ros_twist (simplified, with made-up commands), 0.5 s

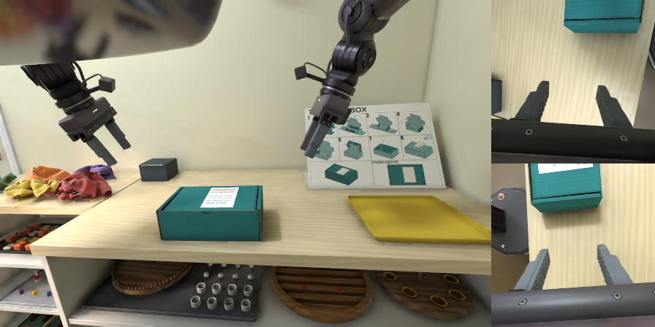R 478 -223 191, -2 42 -91, 100 4 0, 60. L 448 235 200, 37 -25 -90, -93 -3 -37, 59. Base. Camera -59 -157 304, 95 14 -26, 13 -99 -5

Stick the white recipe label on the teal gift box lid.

right_twist: {linear: {x: 0.000, y: -0.001, z: 0.000}, angular: {x: 0.00, y: 0.00, z: 0.00}}
right_gripper: {position: 0.060}
left_twist: {linear: {x: -0.003, y: 0.000, z: 0.002}, angular: {x: 0.00, y: 0.00, z: 0.00}}
left_gripper: {position: 0.059}
cmd_vel: {linear: {x: 0.000, y: 0.000}, angular: {z: 0.000}}
